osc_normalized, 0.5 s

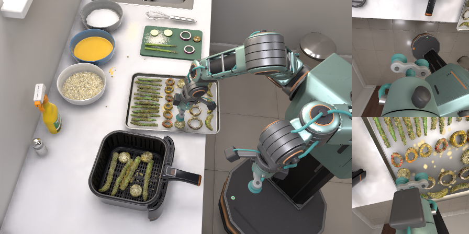R 370 -426 54, 13 -18 -98, -71 -70 4, 0. L 497 -23 370, -1 -3 -100, -84 -54 2, 40. Camera 882 74 1138, -38 -39 -84, -76 64 5

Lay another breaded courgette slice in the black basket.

[-0.005, 0.001, -0.228, 0.006, 0.136, -0.010, 1.00, 0.000, 0.000, 0.000, 0.000, 0.000, 0.000, -1.00]
